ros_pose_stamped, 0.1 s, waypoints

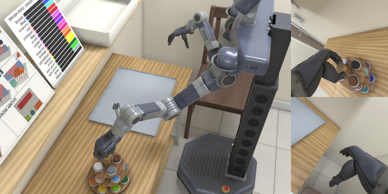R 402 -341 118, 0 0 -100, 100 0 0, 96, tips 15 -12 123, 21 106 124, 4 106 125, -13 107 122, -28 104 102. L 485 616 187, 0 0 -100, -74 -67 0, 31, tips 15 -24 124, 24 -69 125, 6 -69 125, -10 -42 57, -22 -41 52. Base. Camera 63 1384 1357, 22 -68 -70, -95 -31 0
right_pose: {position: {x: 0.4019, y: -0.3412, z: 0.1179}, orientation: {x: -0.707, y: -0.707, z: 0.000, w: 0.001}}
right_gripper: {position: 0.0960}
right_thumb: {thumb_x: 0.0150, thumb_y: -0.0120, thumb_z: 0.1231}
right_index: {index_x: 0.0211, index_y: 0.1056, index_z: 0.1242}
right_middle: {middle_x: 0.0040, middle_y: 0.1063, middle_z: 0.1253}
right_ring: {ring_x: -0.0125, ring_y: 0.1067, ring_z: 0.1216}
right_little: {little_x: -0.0281, little_y: 0.1044, little_z: 0.1022}
left_pose: {position: {x: 0.4845, y: 0.6163, z: 0.1867}, orientation: {x: -0.914, y: 0.406, z: 0.003, w: 0.000}}
left_gripper: {position: 0.0305}
left_thumb: {thumb_x: 0.0149, thumb_y: -0.0237, thumb_z: 0.1240}
left_index: {index_x: 0.0235, index_y: -0.0689, index_z: 0.1255}
left_middle: {middle_x: 0.0064, middle_y: -0.0695, middle_z: 0.1251}
left_ring: {ring_x: -0.0103, ring_y: -0.0417, ring_z: 0.0568}
left_little: {little_x: -0.0217, little_y: -0.0412, little_z: 0.0518}
base: {forward: 0.0000, left: 0.0000, turn_left: 0.000}

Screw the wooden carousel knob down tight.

right_pose: {position: {x: 0.4020, y: -0.3415, z: 0.1177}, orientation: {x: -0.707, y: -0.707, z: 0.001, w: 0.000}}
left_pose: {position: {x: 0.4843, y: 0.6165, z: 0.1867}, orientation: {x: -0.744, y: 0.668, z: 0.000, w: -0.002}}
left_gripper: {position: 0.0160}
left_thumb: {thumb_x: 0.0149, thumb_y: -0.0362, thumb_z: 0.1211}
left_index: {index_x: 0.0227, index_y: -0.0628, index_z: 0.1242}
left_middle: {middle_x: 0.0064, middle_y: -0.0633, middle_z: 0.1233}
left_ring: {ring_x: -0.0102, ring_y: -0.0426, ring_z: 0.0558}
left_little: {little_x: -0.0214, little_y: -0.0417, little_z: 0.0513}
base: {forward: 0.0001, left: -0.0001, turn_left: 0.000}
